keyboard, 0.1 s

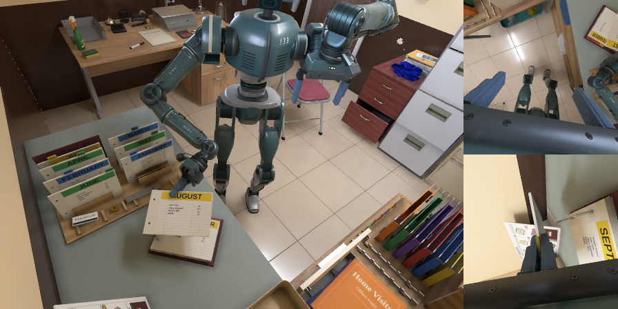R -139 744 502, -53 24 -81, 9 97 23, 4. L 268 399 608, 0 100 0, -100 0 -4, 110. Base. Camera 889, 6 73 69, 100 -8 0

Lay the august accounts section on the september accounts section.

R> d7 f11 s5 k3 e2 x4
